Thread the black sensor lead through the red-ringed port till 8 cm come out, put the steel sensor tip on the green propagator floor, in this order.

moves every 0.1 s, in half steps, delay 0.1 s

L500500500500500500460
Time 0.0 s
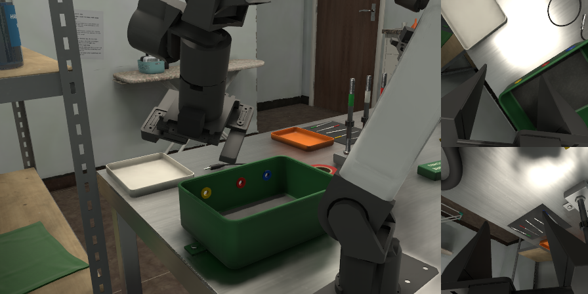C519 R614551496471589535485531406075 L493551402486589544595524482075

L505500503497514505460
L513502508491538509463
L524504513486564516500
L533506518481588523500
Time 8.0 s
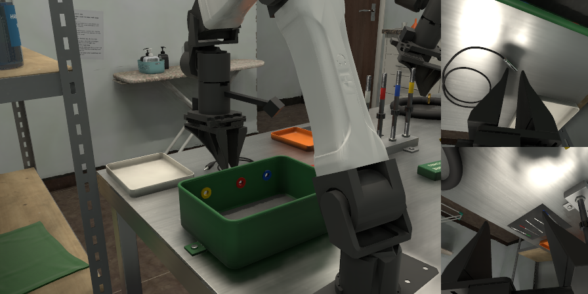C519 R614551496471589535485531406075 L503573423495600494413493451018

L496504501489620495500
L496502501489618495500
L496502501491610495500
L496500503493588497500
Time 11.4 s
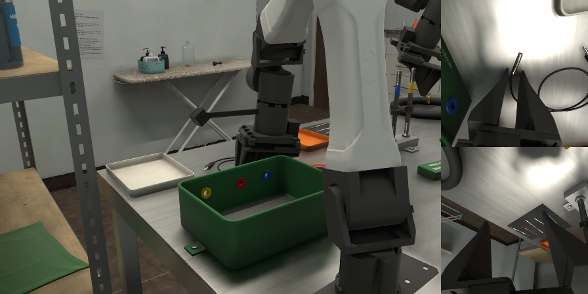C519 R614551496471589535485531406075 L507579424486599499478498598007

hold
hold
L501498504502494500500
L500488500502476500500
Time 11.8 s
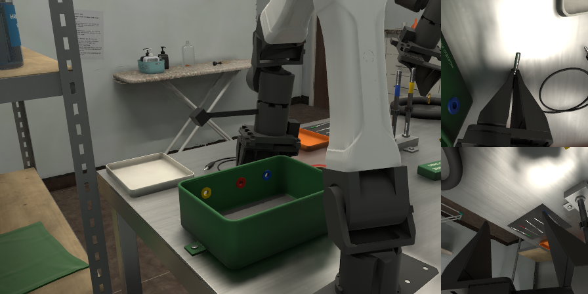C519 R614551496471589535485531406075 L507579425485599499478498597004

L501474494502456500500
L502462488500438498500
L500462484500426498500
L494474483498420498500
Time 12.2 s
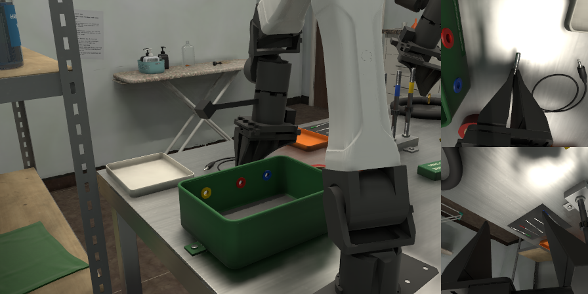C519 R614551496471589535485531406075 L507573423487599495444497583004

L490488483498420498500
L488496484498418498500
L488498484498418498500
L490496483498418498500
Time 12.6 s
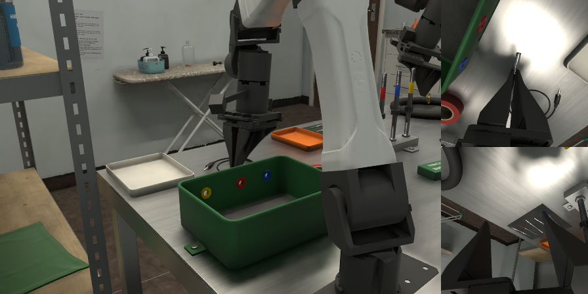C519 R614551496471589535485531406075 L504571420492599488410498544004

L490496483498418498500
L490496485500420498500
L488496486500418498500
L488496486498420498500
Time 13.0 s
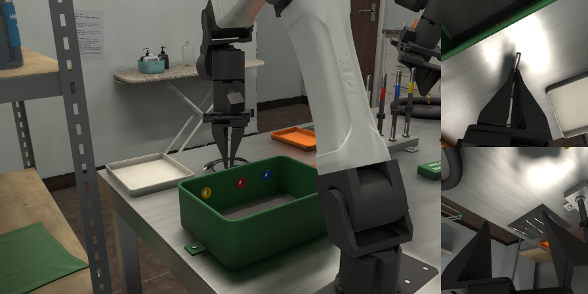C519 R614551496471589535485531406075 L502570417500599486400499492004

L490496483498422498500
L493496481498426498500
L499498480498442498500
L505498481500468498500
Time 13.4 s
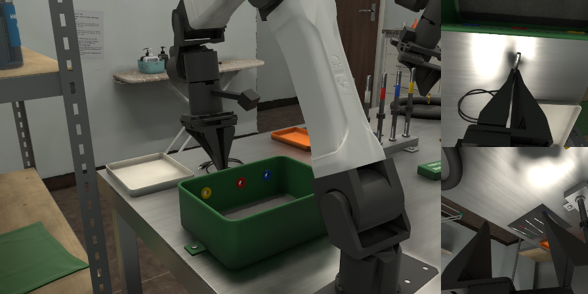C519 R614551496471589535485531406075 L500570414508599486414499448004

L508498485500488500500
L507498491
hold
hold
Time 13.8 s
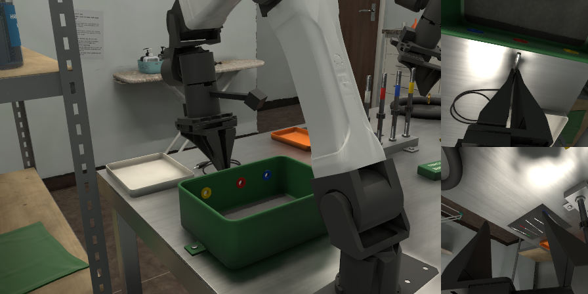C519 R614551496471589535485531406075 L501570412508599486417499444004

hold
hold
L504498497
L507498493
